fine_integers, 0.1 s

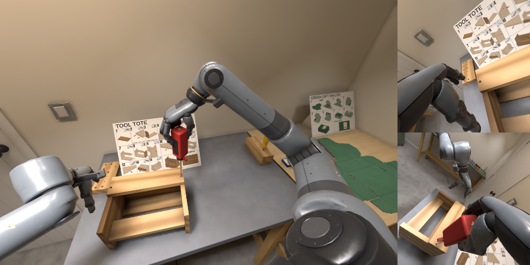R 500 -205 352, 1 2 -100, 35 94 2, 35, tips 6 19 122, 26 70 124, 6 71 123, -14 43 56. L 557 89 215, 0 1 -100, -100 6 0, 96, tips 16 11 122, 29 -104 124, 6 -104 124, -18 -105 121. Base. Head -32 34. Camera 123 -46 648, 70 -44 -56, -53 -85 0
50034,-20515,35190,5565,30807,314,3485,638,1945,12230,2566,7034,12425,560,7125,12323,-1360,4326,5606,55666,8855,21522,-21473,22765,134,9600,1643,1084,12246,2881,-10363,12429,560,-10434,12440,-1777,-10464,12142,0,0,0,-5609,5939

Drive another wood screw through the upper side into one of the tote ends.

50119,-20575,34226,5669,30879,246,2027,1754,6141,10739,2387,4854,11726,560,4957,11290,-1345,4277,5678,55815,8796,21447,-21478,22770,157,9600,1664,1081,12260,2843,-10372,12461,560,-10476,12431,-1798,-10489,12133,2,0,1,-5607,5939
